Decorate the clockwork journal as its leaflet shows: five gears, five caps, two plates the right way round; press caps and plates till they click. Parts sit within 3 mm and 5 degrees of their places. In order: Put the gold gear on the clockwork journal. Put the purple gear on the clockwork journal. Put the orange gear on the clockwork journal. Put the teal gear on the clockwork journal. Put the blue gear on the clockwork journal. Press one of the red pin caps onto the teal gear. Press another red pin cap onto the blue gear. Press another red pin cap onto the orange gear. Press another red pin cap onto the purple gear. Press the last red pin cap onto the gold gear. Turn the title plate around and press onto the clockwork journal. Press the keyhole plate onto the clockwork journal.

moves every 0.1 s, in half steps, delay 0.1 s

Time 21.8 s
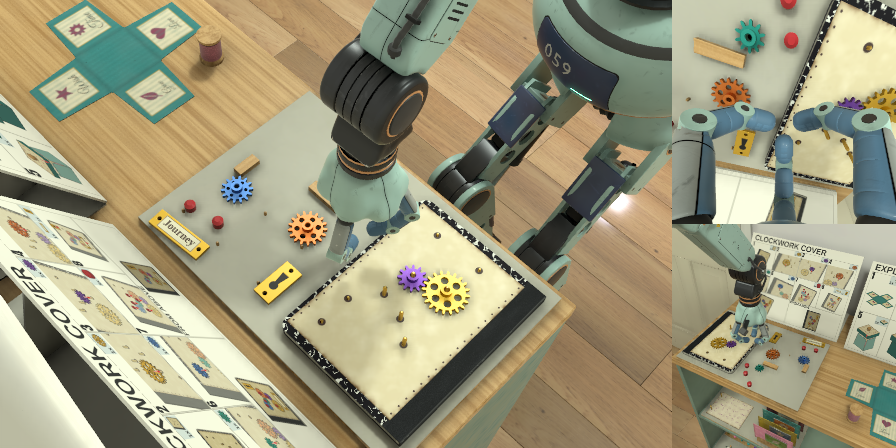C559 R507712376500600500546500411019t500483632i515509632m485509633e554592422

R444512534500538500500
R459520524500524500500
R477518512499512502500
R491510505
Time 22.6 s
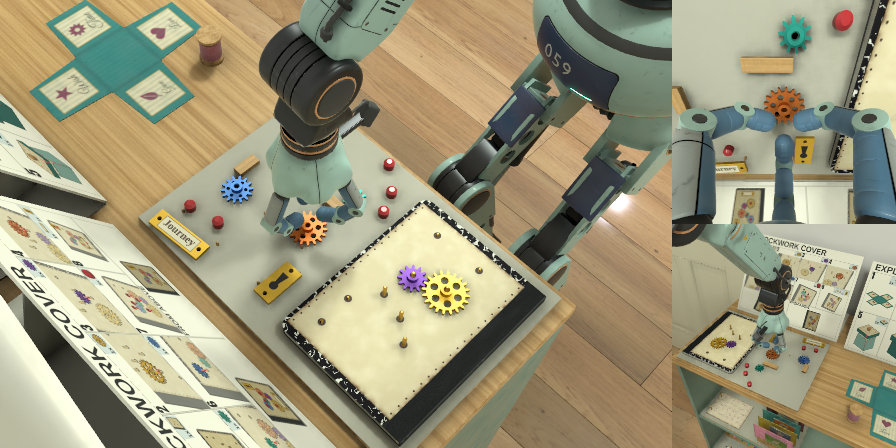C559 R497716382500600500526500403019t500483632i515509632m485509633e548596423

R500530500
R500534500
R500530500
R500522500
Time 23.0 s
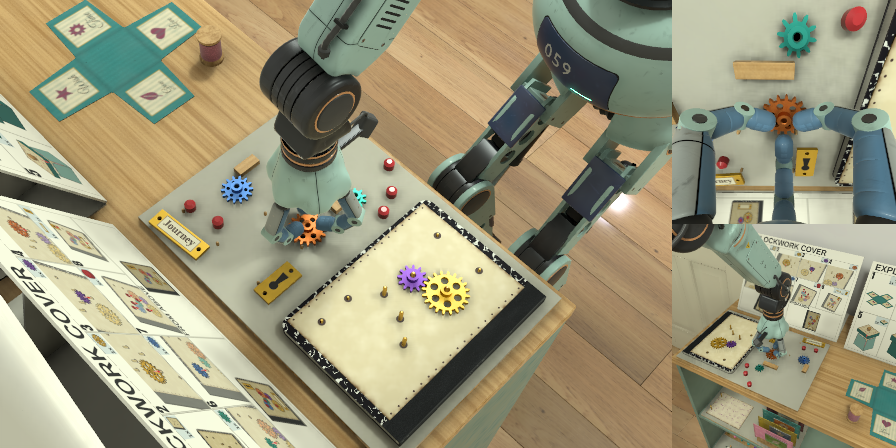C559 R497722382500600501526501403019t500483632i515509632m485509633e546600422

R500514500
hold
hold
Rt500505500i496498500m504498500
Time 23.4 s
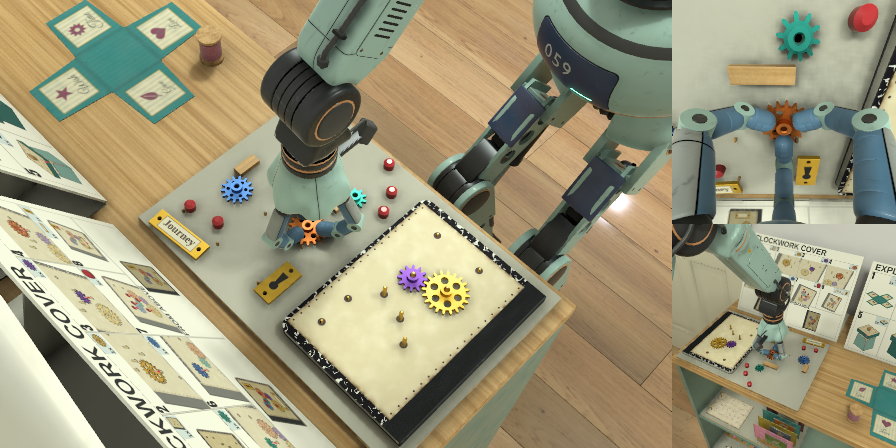C559 R497724382500600500526500403019t500483632i515509632m485509632e546600421

R500500500
Rm504498500
Ri496498500m504497500
Rt500499500i500499500m501499500
Rt500504497i494496496m506496495
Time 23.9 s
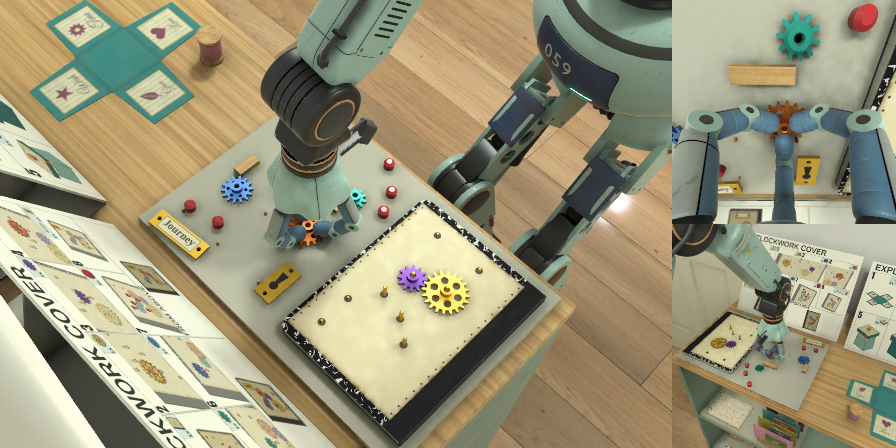C559 R497724382500600500526500403011t500487633i512507633m489507633e546600421

Rt500509494i489493491m511493491
Rt500512492i485492488m515492488
R500496500m514492489
R500492500
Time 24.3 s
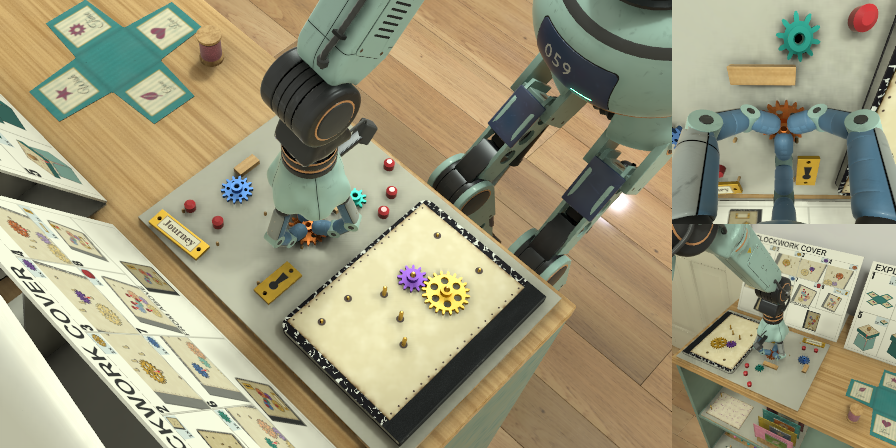C559 R497724382500600500526500403009t500488632i511506632m490506632e546600421

R500482500
R501474498
R504462495500498500500
R512458488500496500500
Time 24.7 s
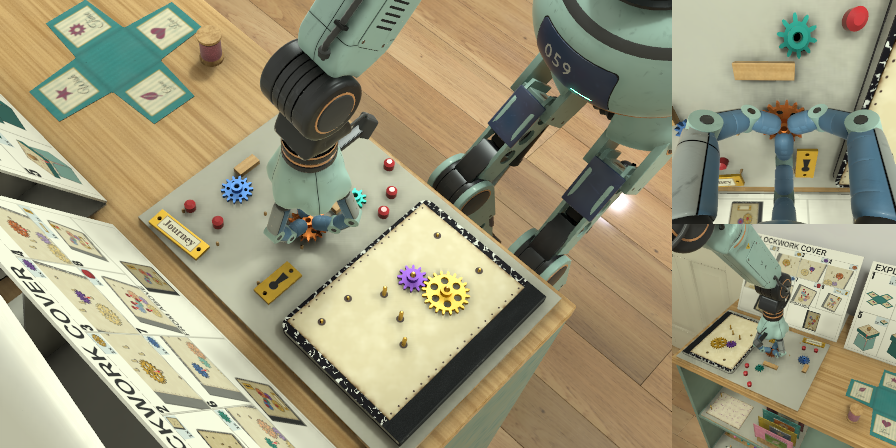C559 R497719382500600500526500403008t500488632i511506632m490506632e548597423

R531462470500494500500
R549472452500494500500
R559484439500492500500
R564494434498492499500
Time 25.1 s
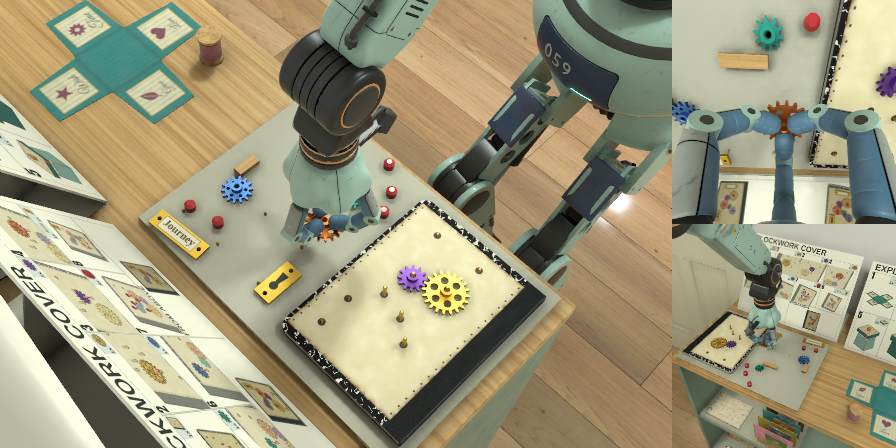C559 R505712374500600500530500405008t500488632i511506632m490506632e554593420

R559502440499492497500
R550504450501494498500
R537508460500496500500
R527512473
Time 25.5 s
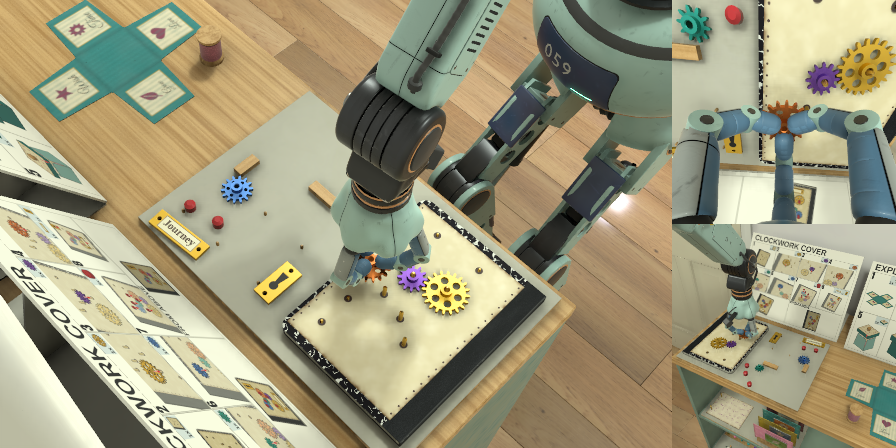C559 R517712362500600501535501406008t500488632i511506632m490506632e558595415

R515508487498498499500
hold
hold
hold
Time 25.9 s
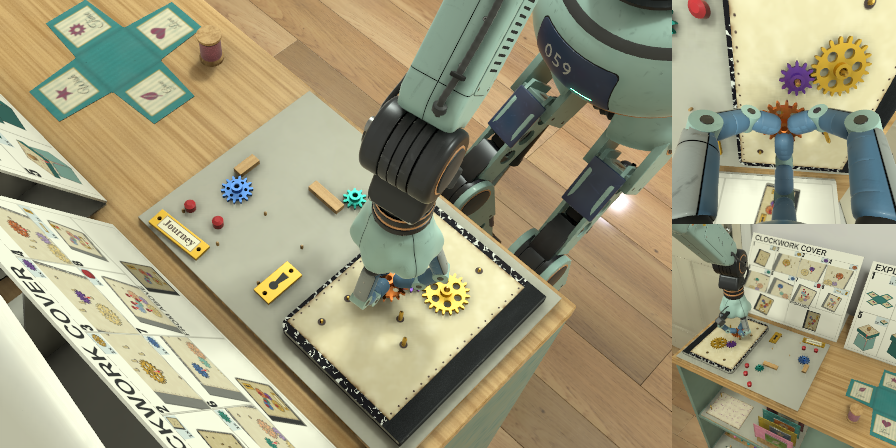C559 R520714359500600500536500407008t500488632i511506632m490506632e559595414

R497502501
R497506501
R497510501
R500510500
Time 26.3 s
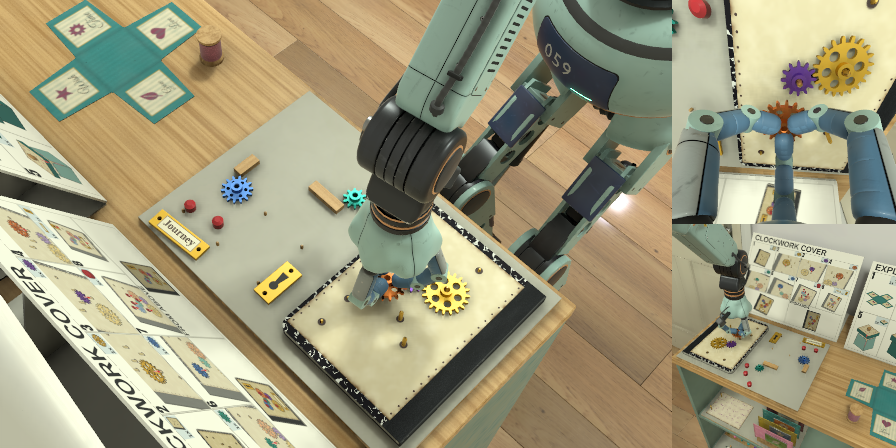C559 R520715360500600500536500407008t500488632i511506632m490506632e558596413

R500510500
R500510500
R500512500
R500512500
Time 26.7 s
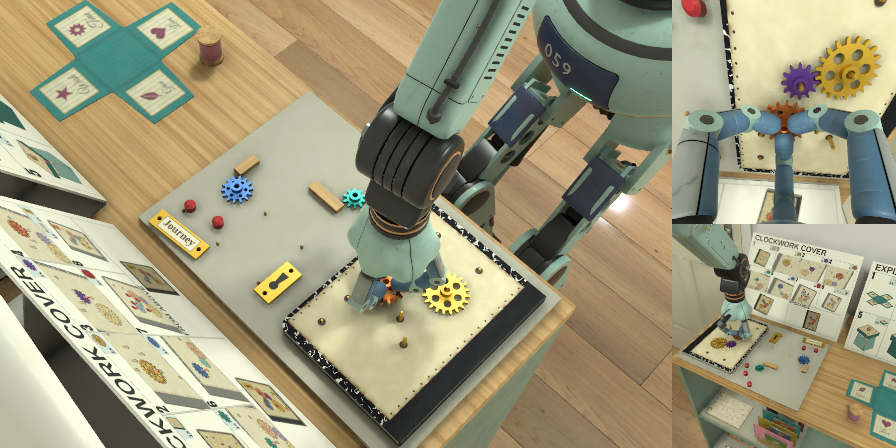C559 R519717359500600500536500407008t500488632i511506632m490506632e558597413

R500512500
R500512500
R500512500
R500510500
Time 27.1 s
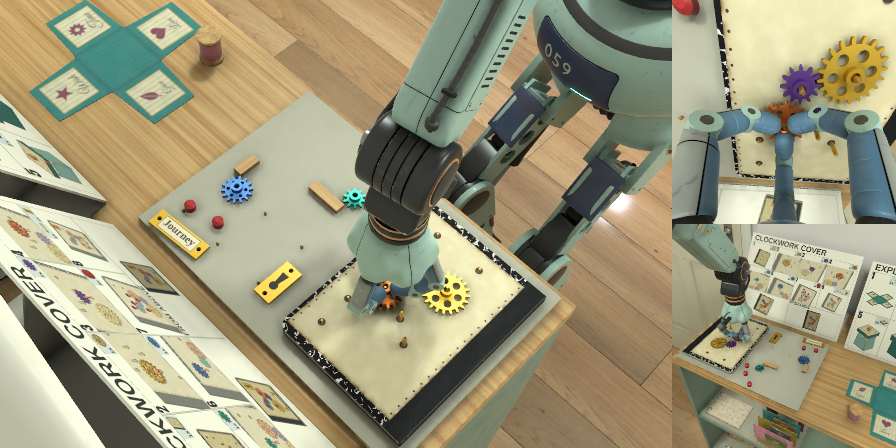C559 R519720359500600500536500407008t500488632i511506632m490506632e557598412

R500508500
hold
hold
R500500500t500507495i489493492m510494493
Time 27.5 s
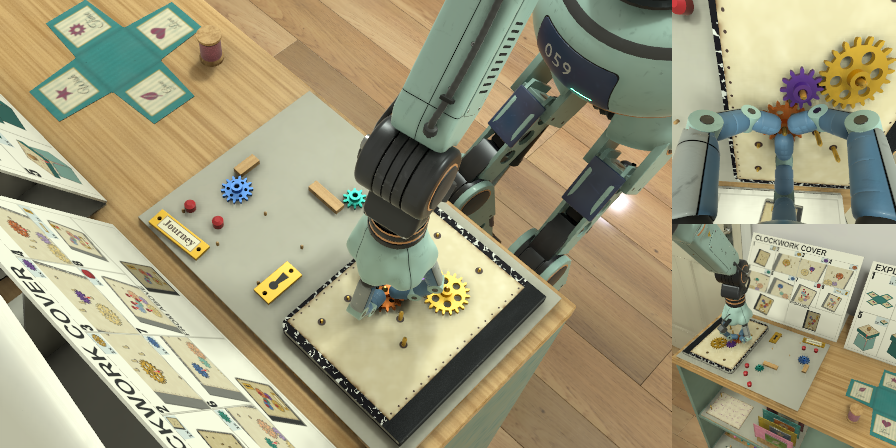C559 R519721359500600500536500407009t500488632i511506632m490506632e557599411

R500498500t500503499i496497498m504498498
Rt500499500i501500500m499500500
R500494500t500497500i503502500m497502500
R499484502t500496500
R500472504
R498466514500492500500m498501500
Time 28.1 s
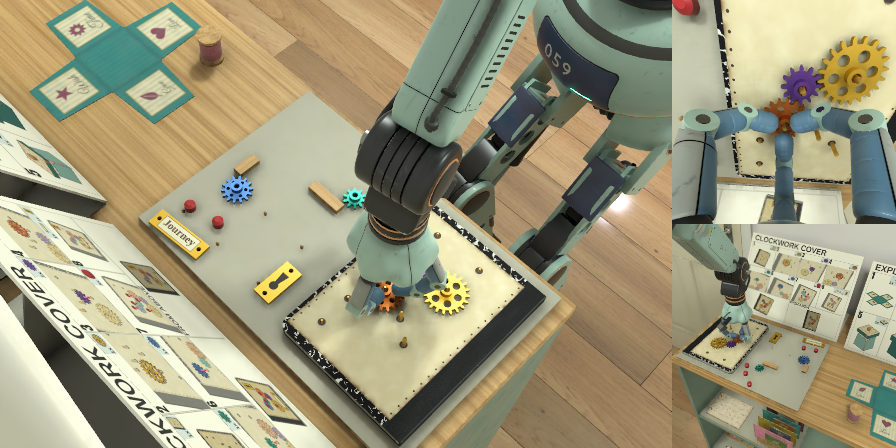C559 R519717360500600500536500407015t500484632i514508632m487508632e558597413

R494468530500484500500t500499500i501500500
R488478547502474501500
R485488559502468501500i501500501
R484494561500464500500m499500501
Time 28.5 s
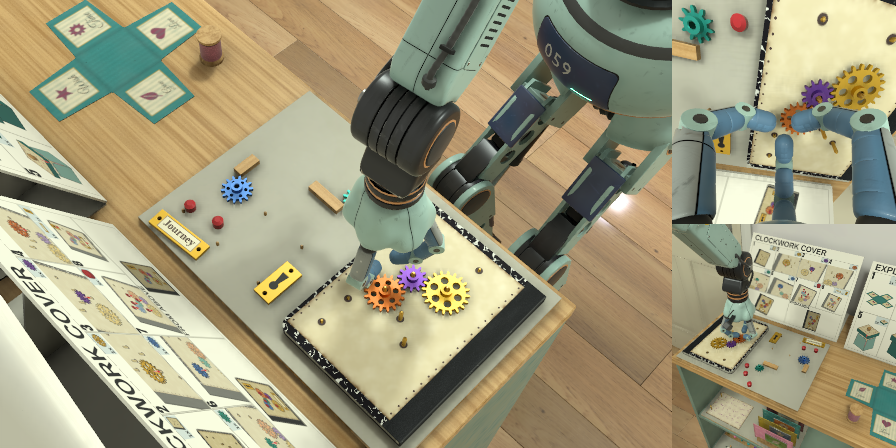C559 R517712369500600500552500415017t500483632i514508632m486508632e559591419

R487498560501462498500
R489500556503464499500
R486502557502464501500
R485504559502464501500
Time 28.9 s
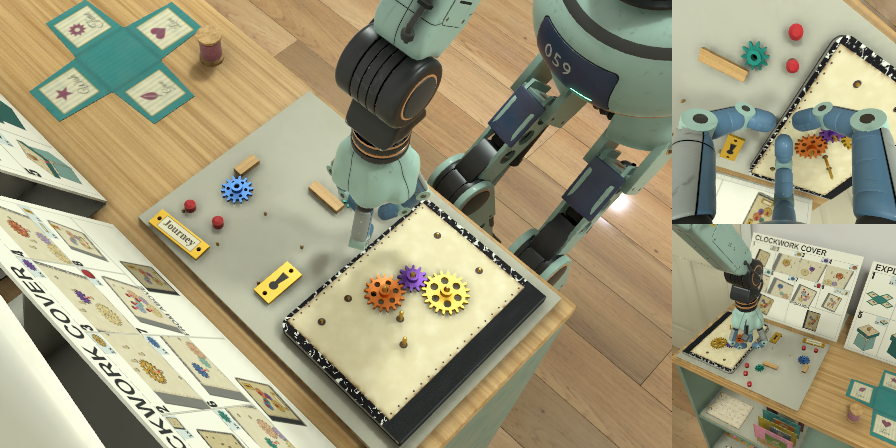C559 R514712382500600500574500432018t500483632i515508633m485508633e558587425

R487508560500466500500
R488516552500472500500
R490520537502482501500
R496514520502492501500
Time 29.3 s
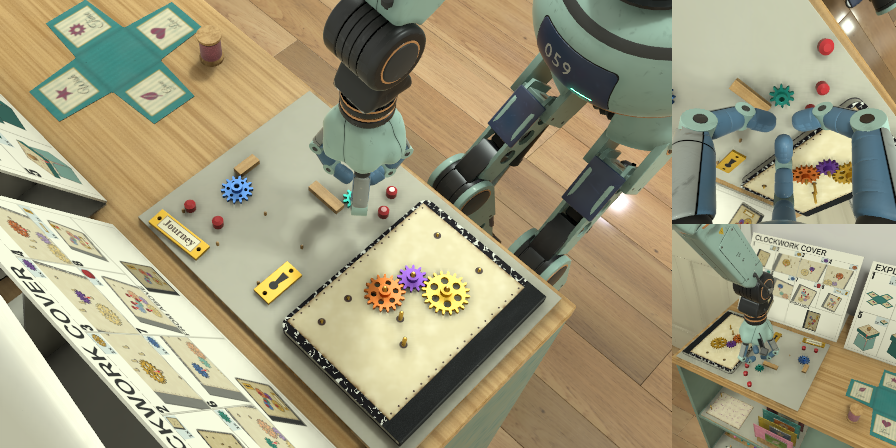C559 R512715393500600500586500449018t500483632i515508633m485508633e556586429

hold
hold
hold
R501516498
R501530498
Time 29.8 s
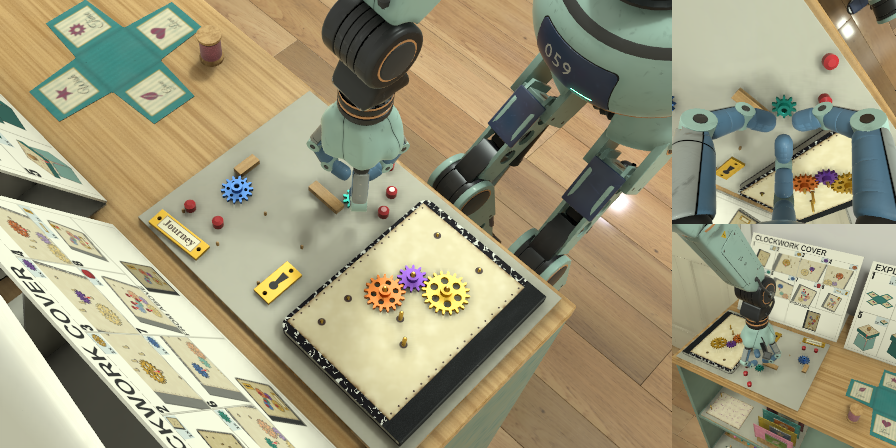C559 R512716393500600500586500450018t500483632i515508633m485508633e555587429

R499536497
R498530499
R500524500
R500514500
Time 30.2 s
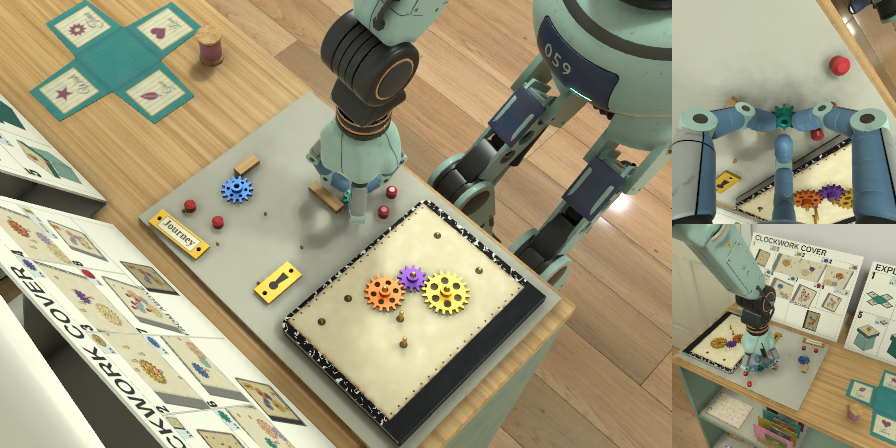C559 R512723393500600500586500450018t500483632i515508633m485508633e552591426

R500506500
hold
hold
Rt500505500i496498500m504498500
R502500501
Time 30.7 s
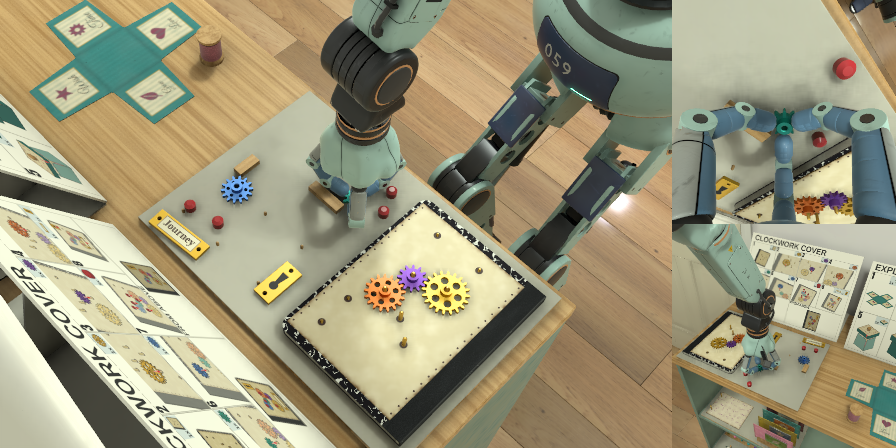C559 R511724393500600500586500450017t500484632i514508632m485508632e552591426

Ri496498500m504498500
Rt500499500i501501500m504498500
Rt500501499i497498498m503498498
Rt500506496i491495494m509495494
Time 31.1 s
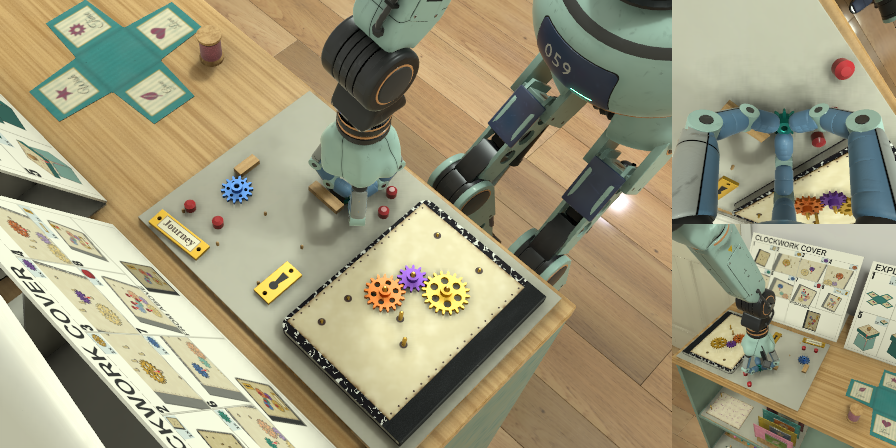C559 R512724393500600500586500450011t500486632i513507633m489506633e552591426

Rt500511493i485492489m512493489
Rt500508495i489494492m509495492
R500496500m509495493
R500492500
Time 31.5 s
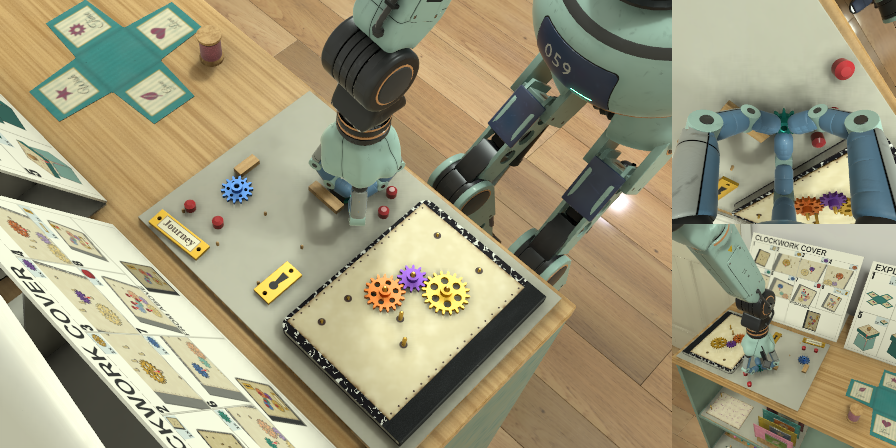C559 R512724393500600500586500450009t500488632i511507632m490506632e552591426

R500482500
R501472498
R501462492500508500500
R505458483500518500500
